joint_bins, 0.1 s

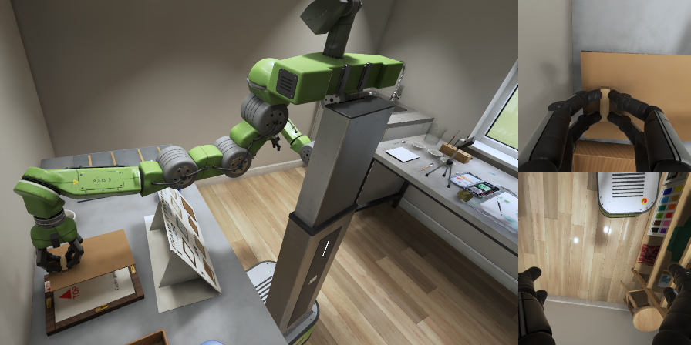R joints -2 -28 62 81 63 -151 -24, 416 -183 87, 0 0 -100, 1 100 0, 126, tips 18 -92 134, 18 92 134, -18 92 134, -18 -93 134. L joints 82 37 41 23 42 -122 43, 159 782 145, 1 3 -100, -13 -99 -3, 7, tips 19 12 145, 18 -12 146, -18 -12 146, -18 12 146. Torso joints 747. Base. Camera -505 787 845, 58 -60 -55, -64 -75 15

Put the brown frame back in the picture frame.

128 129 128 128 128 128 128 255 128 128 128 128 128 128 128 128 128 128 128 128 128 127 129 128 128 128 129 0 128 128 128 128 128 128 128 128 128 128 128 128 128 120 130 128
